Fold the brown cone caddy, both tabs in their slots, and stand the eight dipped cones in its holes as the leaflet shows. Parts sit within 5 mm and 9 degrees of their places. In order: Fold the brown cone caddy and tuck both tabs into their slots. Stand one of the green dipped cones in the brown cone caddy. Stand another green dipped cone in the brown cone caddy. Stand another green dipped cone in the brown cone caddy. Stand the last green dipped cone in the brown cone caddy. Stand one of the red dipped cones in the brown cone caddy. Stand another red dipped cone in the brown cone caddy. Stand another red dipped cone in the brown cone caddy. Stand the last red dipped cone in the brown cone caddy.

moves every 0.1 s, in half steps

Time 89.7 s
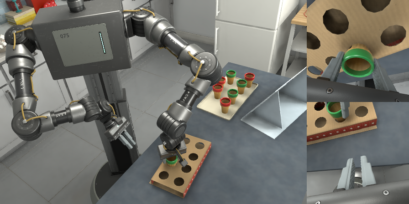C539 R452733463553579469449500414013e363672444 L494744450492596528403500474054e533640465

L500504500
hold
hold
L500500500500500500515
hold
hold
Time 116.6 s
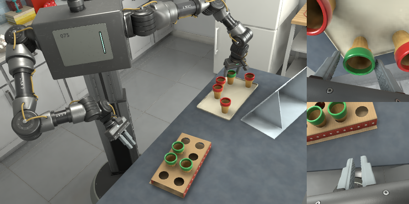C539 R453733463553579469449500414013e363672444 L589744599492596528404499473068e557629590

hold
hold
hold
L498498502500500500485
hold
L500500500
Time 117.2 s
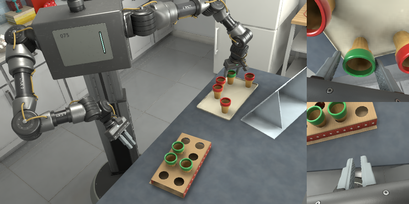C539 R452733463553579469449500414013e363672444 L589744599492596528404500473058e557629589

hold
hold
hold
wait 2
L498482500
L498460500
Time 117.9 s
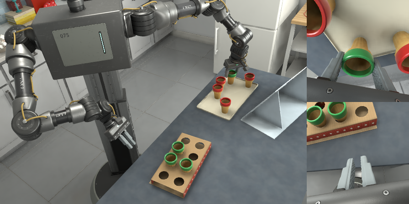C539 R452733463553579469449500414013e363672444 L589743599492596528404500473054e557629590

L496426499
L490400490
L472398463
L449414433
L431450406e488468511
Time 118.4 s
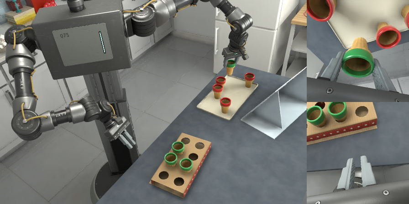C539 R452733463553579469449500414013e363672444 L583721592492596528404500473054e552611595

L421480394e502496498
L415498387e516510480
L411502388e529510461
L408502393e540502438
L406500393
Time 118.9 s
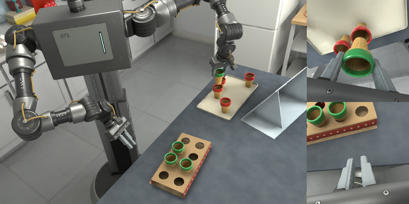C539 R453733463553579469449500414013e363672444 L562719565493596528404501474054e557611588

L406500391
L411500390e551522393
L415500387e550532377
L419502386e541552373
L427500378
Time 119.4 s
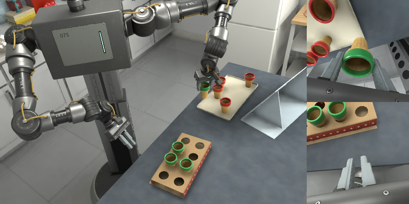C539 R452733463553579469449500414013e363672444 L540719537492596528404500473054e569619561

L435500375
L443500375
L448500370
L457500366e485520350
L468500366e475492352
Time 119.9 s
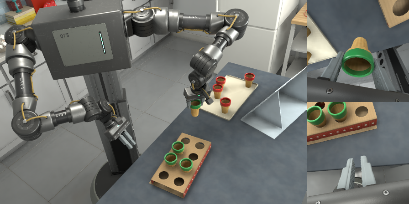C539 R452733463553579469449500414013e363672444 L525719505492596528404500473054e570630524

L477498362e468466359
Re502496498 L480498365e458456368
L483500362e449458376
L487506368
L488534386
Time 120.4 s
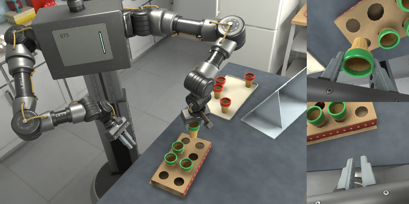C539 R452733463553579469449500414013e363671443 L521719473492596528404500473054e558622491

L489560410
L494564450
L498550480
L500528498
hold
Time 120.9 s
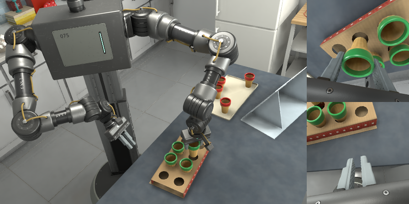C539 R452733463553579469449500414013e363671443 L519731457492596528404500473054e550630480

hold
hold
L500500500
L500504500
L500510500
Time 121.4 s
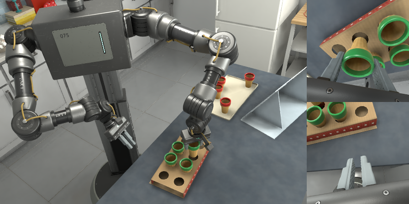C539 R452733463553579469449500414013e363671444 L519732457492596528404500473054e550630480

L498522500
L498534500
L498542500
L500544500e487522488
L500538500
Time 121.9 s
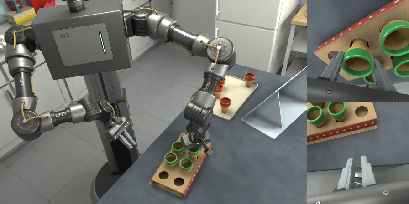C539 R452733463553579469449500414013e363671444 L518741457492596528404500473054e548635478

L500528500
L498516500
hold
L500500500
hold
hold
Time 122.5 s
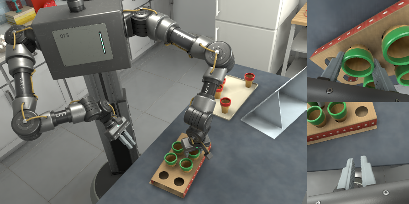C539 R452733463553579469449500414013e363671443 L519745457492596528404500473054e547637477

L500500500500500500515
hold
hold
hold
L500490500
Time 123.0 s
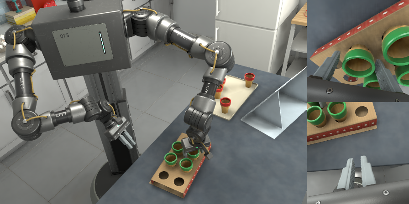C539 R452733463553579469449500414013e363671443 L519745457492596528404500473069e547637477

L500476500
L501450504
L504420511
L522420534
L544448573
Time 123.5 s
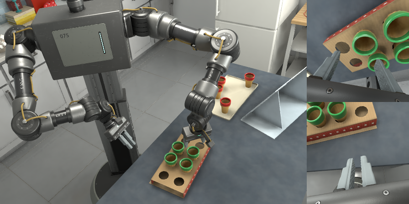C539 R452733463553579469449500414013e363671443 L521730462492596527404500473069e553629483

L560476602e561476594
L568492610
L569498614
L567500613
L566500611
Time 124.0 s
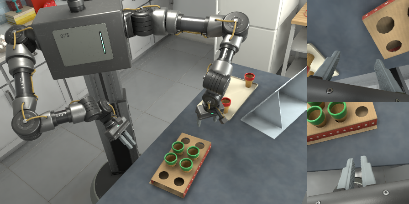C539 R453733463553579469449500414013e363671443 L539728490492596528404499473069e567626510

L566500611
L567500613
L567500613
L567500613
L566500611
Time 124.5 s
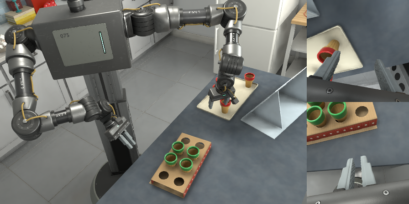C539 R453733463553579469449500414013e363671443 L557728518492596528404499473069e571626543

L563504605
L559510598e487488584
L546518572
L525526540
L509526512
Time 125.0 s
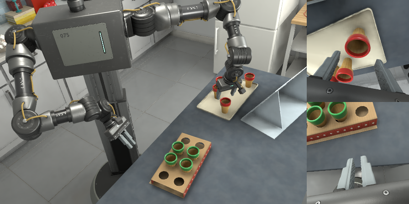C539 R452733463553579469449500414013e363671444 L568732537492596528404499473069e569624561

L502514502
hold
hold
hold
hold
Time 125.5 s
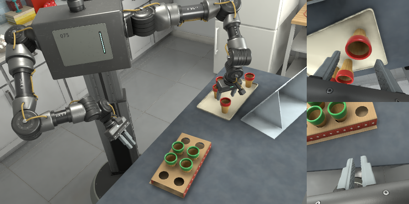C539 R452733463553579469449500414013e363671443 L568733537492596528404500473069e569624560

L502508502
L507520503
L507536503
L504546499
L500540500
